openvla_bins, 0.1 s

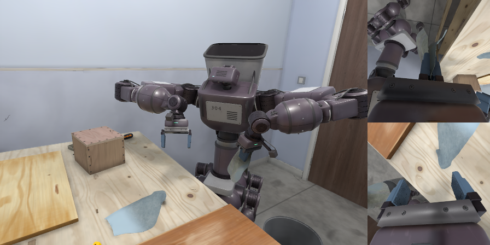R -31 92 874, -2 98 -21, -100 -1 6, 94. L 254 143 902, -19 84 52, -87 11 -49, 2. Camera 1349, 3 -96 -29

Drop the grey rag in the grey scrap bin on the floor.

119 132 123 139 136 128 255 143 137 135 125 127 126 0
